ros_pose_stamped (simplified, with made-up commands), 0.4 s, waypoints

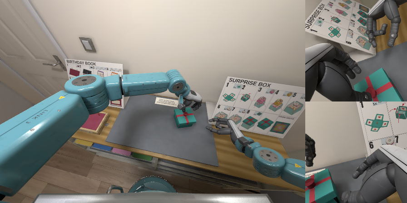R 413 -295 117, 48 66 -57, 81 -59 0, 19, tips 15 23 124, 15 70 125, 6 44 74. L 478 -191 159, -2 -3 -100, -26 97 -2, 41, tips 15 -19 124, 21 -75 125, 4 -75 125. Base. Head 0 50. Camera 170 0 594, 64 0 -77, 0 -100 0
right_pose: {position: {x: 0.4129, y: -0.2951, z: 0.1169}, orientation: {x: -0.790, y: -0.403, z: -0.412, w: 0.208}}
right_gripper: {position: 0.0185}
right_thumb: {thumb_x: 0.0152, thumb_y: 0.0234, thumb_z: 0.1245}
right_index: {index_x: 0.0152, index_y: 0.0702, index_z: 0.1251}
right_middle: {middle_x: 0.0062, middle_y: 0.0435, middle_z: 0.0741}
left_pose: {position: {x: 0.4781, y: -0.1909, z: 0.1589}, orientation: {x: 0.131, y: -0.991, z: 0.014, w: 0.011}}
left_gripper: {position: 0.0408}
left_thumb: {thumb_x: 0.0152, thumb_y: -0.0188, thumb_z: 0.1245}
left_index: {index_x: 0.0212, index_y: -0.0746, index_z: 0.1252}
left_middle: {middle_x: 0.0036, middle_y: -0.0745, middle_z: 0.1253}
base: {forward: 0.0000, left: 0.0000, turn_left: 0.000}
head: {pan: 0.001, tilt: 0.881}

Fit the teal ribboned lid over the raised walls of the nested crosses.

right_pose: {position: {x: 0.4128, y: -0.2951, z: 0.1168}, orientation: {x: -0.790, y: -0.403, z: -0.412, w: 0.208}}
right_gripper: {position: 0.0186}
right_thumb: {thumb_x: 0.0154, thumb_y: 0.0233, thumb_z: 0.1244}
right_index: {index_x: 0.0151, index_y: 0.0704, index_z: 0.1251}
right_middle: {middle_x: 0.0058, middle_y: 0.0437, middle_z: 0.0737}
left_pose: {position: {x: 0.4645, y: -0.1904, z: 0.1807}, orientation: {x: 0.131, y: -0.991, z: 0.013, w: 0.012}}
left_gripper: {position: 0.0409}
left_thumb: {thumb_x: 0.0147, thumb_y: -0.0192, thumb_z: 0.1245}
left_index: {index_x: 0.0212, index_y: -0.0747, index_z: 0.1251}
left_middle: {middle_x: 0.0037, middle_y: -0.0747, middle_z: 0.1252}
